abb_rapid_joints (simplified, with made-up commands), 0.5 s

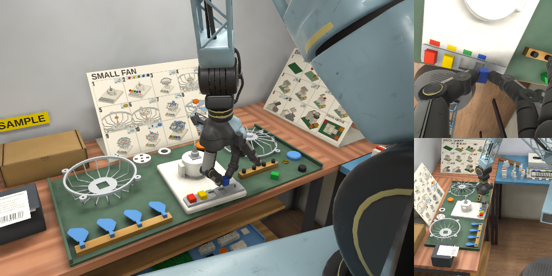R joints -17 40 -22 123 26 18 41, 608 -40 85, 5 -10 -99, 41 -91 11, 14, tips 0 -19 176, 30 108 170, 0 18 178, -30 106 171. Torso joints 571. Camera -49 235 566, 84 -29 -46, -32 -95 1
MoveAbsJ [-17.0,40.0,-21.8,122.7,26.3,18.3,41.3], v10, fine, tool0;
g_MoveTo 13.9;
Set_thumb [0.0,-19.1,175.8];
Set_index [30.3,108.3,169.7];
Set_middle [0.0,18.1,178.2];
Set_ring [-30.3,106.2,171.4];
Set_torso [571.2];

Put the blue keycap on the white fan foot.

MoveAbsJ [-16.5,41.0,-20.7,122.7,26.9,17.3,41.2], v30, fine, tool0;
g_MoveTo 0.0;
Set_thumb [0.0,-14.4,174.1];
Set_index [30.3,100.7,173.4];
Set_middle [0.0,10.1,175.2];
Set_ring [-30.3,110.9,167.9];
